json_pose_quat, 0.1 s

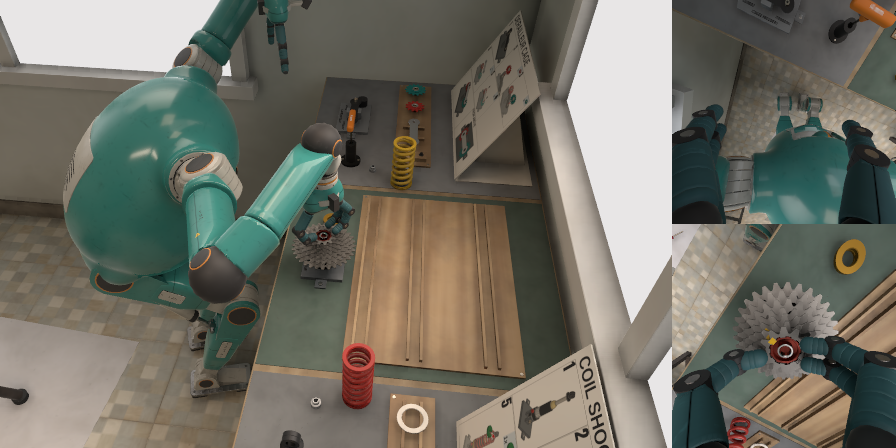R 318 -362 88, -1 -1 -100, 91 42 -1, 31, tips 0 -25 129, 12 23 130, -12 24 131. L 313 119 251, 0 0 -100, 0 -100 0, 126, tips 0 75 145, 12 -74 147, -12 -74 147. Base. Camera 158 -1207 958, 16 70 -70, 98 -22 0
{"right": {"position": [0.318, -0.362, 0.088], "rotation": [0.001, -0.538, -0.843, 0.005], "gripper": 0.031, "thumb": [0.000, -0.025, 0.129], "index": [0.012, 0.023, 0.130], "middle": [-0.012, 0.024, 0.131]}, "left": {"position": [0.313, 0.119, 0.251], "rotation": [0.001, 1.000, 0.001, 0.001], "gripper": 0.126, "thumb": [0.000, 0.075, 0.145], "index": [0.012, -0.074, 0.147], "middle": [-0.012, -0.074, 0.147]}, "base": [0.000, 0.000, 0.000]}

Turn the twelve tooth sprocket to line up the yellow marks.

{"right": {"position": [0.318, -0.362, 0.095], "gripper": 0.032, "thumb": [0.000, -0.025, 0.130], "index": [0.012, 0.024, 0.130]}}
